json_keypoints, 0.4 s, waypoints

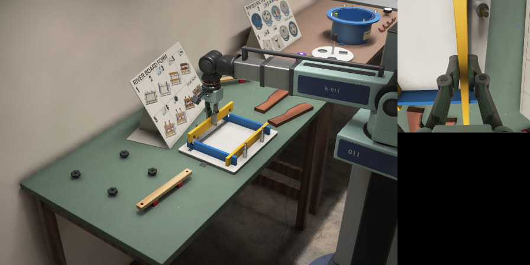R 107 -619 79, 0 0 -100, 1 -100 0, 11. Base. Camera 1364 266 994, -67 -51 -54, -59 80 -1
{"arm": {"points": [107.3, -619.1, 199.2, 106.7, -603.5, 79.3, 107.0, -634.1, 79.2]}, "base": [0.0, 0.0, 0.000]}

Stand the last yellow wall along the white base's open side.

{"arm": {"points": [107.3, -619.1, 178.2, 106.8, -608.9, 58.3, 106.9, -628.9, 58.2]}, "base": [0.2, 0.0, 0.000]}
